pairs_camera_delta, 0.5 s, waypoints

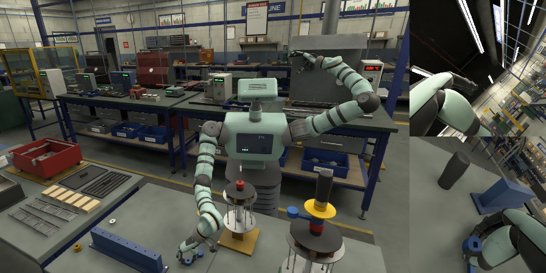R -64 488 908, 4 92 39, -100 7 -5, 20, tips 13 23 104, 19 56 105, 5 56 105. L 501 -403 1291, -67 28 68, 42 91 3, 81, tips 13 10 103, 18 -89 104, 3 -90 105. Base. Camera 812, -4 -92 -39

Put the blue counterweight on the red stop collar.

R: position x=-1 y=-22 z=-9 rotation rx=+0.0 ry=-0.5 rz=-0.2 grip=-15 thumb thumb_x=+3 thumb_y=+23 thumb_z=-9 index index_x=-2 index_y=-13 index_z=-4 middle middle_x=+1 middle_y=-13 middle_z=-5 | L: position x=+0 y=+0 z=+0 rotation rx=+0.1 ry=+0.0 rz=+0.1 thumb thumb_x=+0 thumb_y=+0 thumb_z=+0 index index_x=+0 index_y=+0 index_z=+0 | base forward=+0 left=+0 turn_left=+0.0
